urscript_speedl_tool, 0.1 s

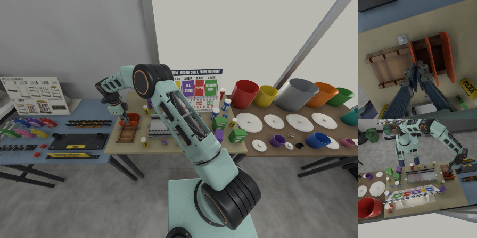R -340 625 474, 1 100 0, 0 0 100, 2. Base. Camera 1476, 0 78 62, 100 0 0

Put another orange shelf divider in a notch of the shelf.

speedl(in_tool([0.003, -0.004, -0.016, 0.00, 0.00, 0.00]), a=5)
rq_move(255)
set_base([0.000, 0.000, 0.00])
